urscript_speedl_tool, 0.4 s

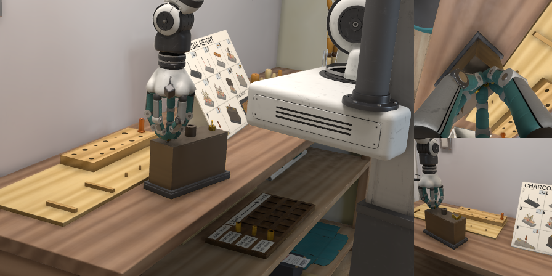R -60 439 1472, 0 100 1, -60 0 80, 11, tips 0 -6 145, 10 -2 147, 10 14 146, -12 14 146, -11 -3 147. Base. Camera 580, 2 29 96, 100 -6 0

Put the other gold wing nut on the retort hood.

speedl(in_tool([0.012, 0.005, -0.002, -0.01, 0.00, 1.98]), a=5)
rq_move(255)
set_thumb([0.000, 0.001, 0.000])
set_index([-0.003, 0.001, -0.002])
set_middle([-0.003, -0.005, -0.002])
set_ring([0.001, -0.003, 0.000])
set_little([0.003, 0.001, -0.001])
set_base([0.000, 0.000, 0.000])
